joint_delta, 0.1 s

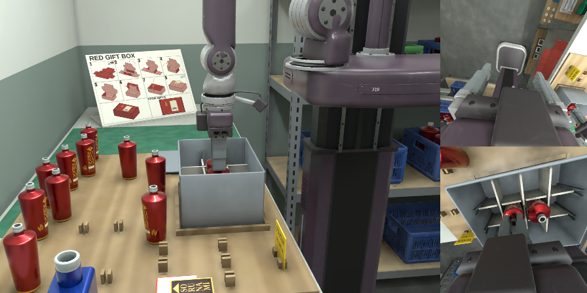R joints 84 4 65 110 1 1 5, 83 -402 950, 0 0 -100, -100 1 0, 15. L joints -31 36 -12 130 0 26 31, 350 12 1072, 0 0 -100, 0 -100 0, 94. Torso joints 838. Base. Camera 912 -492 1277, -94 11 -33, 11 99 0

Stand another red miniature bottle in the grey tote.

R498485518488492510510515 B500500500
